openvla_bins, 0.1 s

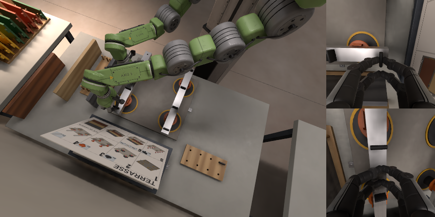R -168 -169 869, 14 41 90, 91 30 -27, 0, tips 19 -2 144, 18 7 146, -18 6 145, -18 -3 145. L -259 -17 787, -6 33 94, -38 86 -33, 2, tips 19 9 146, 18 -8 146, -18 -4 146, -18 6 145. Base. Camera 1691, 6 -33 -94

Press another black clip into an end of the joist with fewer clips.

128 128 128 128 128 128 1 128 128 128 128 128 128 128 128 128 128 128 128 128 129 129 128 128 129 0 128 128 128 128 128 128 128 128 128 128 128 128 128 128 128
